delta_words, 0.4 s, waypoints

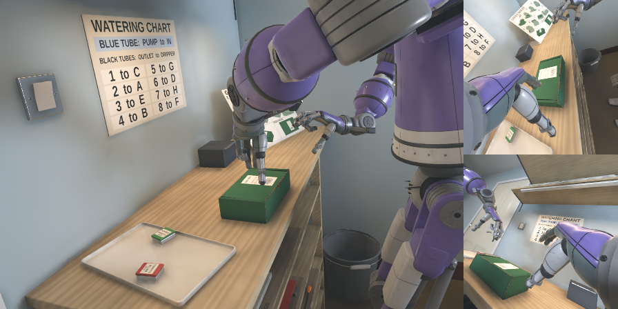R 202 282 1009, -79 46 -39, -50 -87 -2, 89, tips 15 -5 125, 24 100 126, 7 99 125, -10 40 66. L 27 268 719, 0 100 -1, 13 -1 -99, 96, tips 15 10 124, 23 -102 125, 6 -104 126, -10 -40 66. Base. Camera 1241, -3 30 95, 99 11 0

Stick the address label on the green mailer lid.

R right 4 away 6 tipaway 1 ccw 3 open 7t500493498i500505499m500508500r500500499 L left 3 up 3 near 20 tipaway 1 ccw 3 close 1t500502500i500497499m500498500r500500500 B500500500
